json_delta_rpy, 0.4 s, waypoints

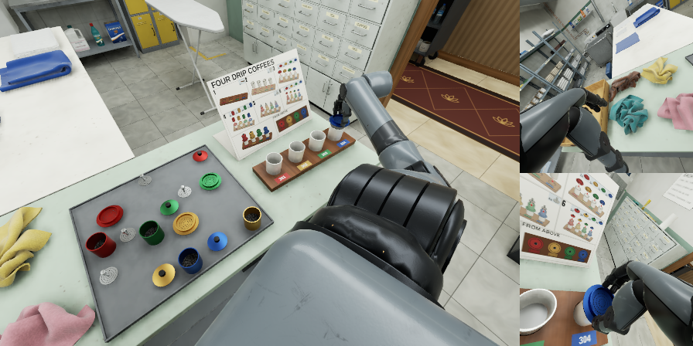R 299 -817 120, 2 -1 -100, 65 -76 2, 53, tips 16 12 124, 27 82 125, 6 81 124, -13 42 57. L 429 466 364, 0 0 -100, -98 -19 0, 96, tips 17 13 122, 29 -106 123, 6 -107 125, -18 -107 121. Base. Head -52 50. Camera 98 -60 659, 39 -50 -77, -79 -62 0

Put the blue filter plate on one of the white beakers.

{"right": {"position": {"x": 1.0, "y": -0.4, "z": -3.0}, "rotation": {"roll": -0.1, "pitch": 0.0, "yaw": 0.0}, "grip": 0.40, "thumb": {"thumb_x": 1.0, "thumb_y": 12.9, "thumb_z": -1.0}, "index": {"index_x": 0.1, "index_y": -6.5, "index_z": -0.3}, "middle": {"middle_x": 0.0, "middle_y": -6.3, "middle_z": -0.9}, "ring": {"ring_x": 0.2, "ring_y": -0.7, "ring_z": 0.5}}, "left": {"position": {"x": -0.2, "y": -0.1, "z": 0.1}}}
